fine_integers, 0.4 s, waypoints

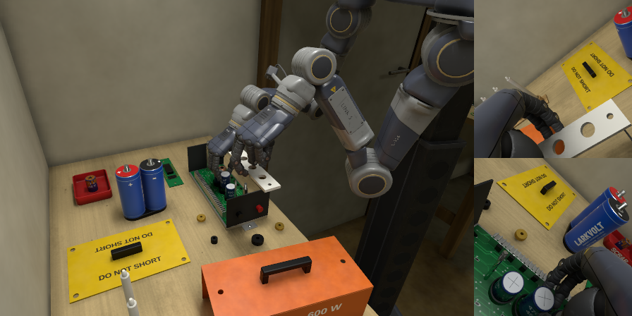R 462 -72 74, 0 0 -100, 92 40 0, 15, tips 16 30 124, 25 66 126, 6 54 124, -10 43 56, -22 42 51. L 431 161 242, 0 0 -100, -95 -31 0, 30, tips 15 -23 124, 25 -68 126, 7 -69 125, -10 -43 56, -22 -42 51. Base. Camera 566 731 611, -15 -84 -51, -99 16 3
46236,-7197,7416,-17172,-26291,8,1530,1583,2994,12398,2462,6649,12569,586,5398,12385,-1048,4322,5579,-2180,4173,5093,43059,16144,24191,25391,-18497,11,3014,1497,-2322,12420,2500,-6805,12606,657,-6866,12523,-990,-4269,5616,-2188,-4200,5099,0,0,0

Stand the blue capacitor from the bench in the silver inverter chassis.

46039,-7165,6216,-17175,-26291,-1,112,1836,4331,11995,2252,5546,12273,635,5331,12327,-1071,4295,5574,-2110,4149,5118,42976,16140,24216,25318,-18620,57,1593,1714,-4920,11624,2232,-5481,12285,604,-5615,12099,-1007,-4253,5606,-2103,-4069,5201,-13,-5,4
